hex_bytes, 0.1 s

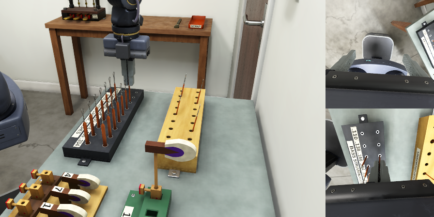R -92 321 714, 0 100 0, 98 0 -18, 2. L -317 132 962, 0 100 0, 63 0 -78, 110. Camera 417, 0 50 87, 100 0 0

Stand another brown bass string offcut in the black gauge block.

800801816800800800FF5800800800800800800000
